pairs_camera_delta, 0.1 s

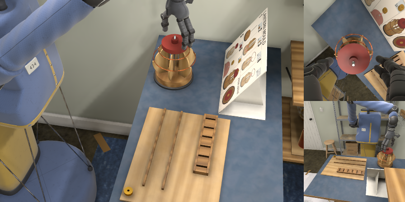R 100 -272 1837, 1 71 71, 60 56 -57, 120, tips 0 -72 177, 15 71 178, -15 70 178. Base. Camera 1353, -1 -70 -71

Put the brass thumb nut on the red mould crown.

position x=-5 y=-2 z=-21 rotation rx=+0.8 ry=+1.4 rz=+0.0 grip=-21 thumb thumb_x=+0 thumb_y=+12 thumb_z=+0 index index_x=+0 index_y=-11 index_z=+0 middle middle_x=+0 middle_y=-11 middle_z=+0 | base forward=+0 left=+0 turn_left=+0.0
